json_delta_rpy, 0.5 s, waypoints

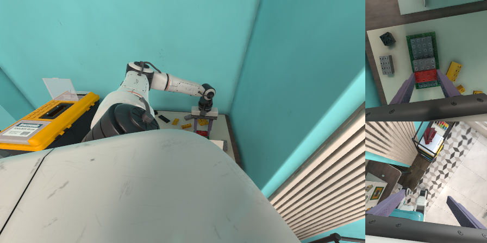R 343 -144 419, 0 0 -100, 0 -100 0, 128. L 359 581 61, 0 -1 -100, -92 39 0, 62. Base. Head 73 40. Camera 94 82 607, 22 74 -64, 96 -29 0

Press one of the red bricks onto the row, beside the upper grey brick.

{"right": {"position": {"x": 0.3, "y": 0.0, "z": -0.3}}, "left": {"position": {"x": -1.0, "y": -1.3, "z": -19.0}, "rotation": {"roll": 0.5, "pitch": -0.1, "yaw": 0.0}, "grip": 0.41}, "base": {"forward": -0.1, "left": 0.0, "turn_left": 0.0}, "head": {"pan": -0.5, "tilt": 0.0}}
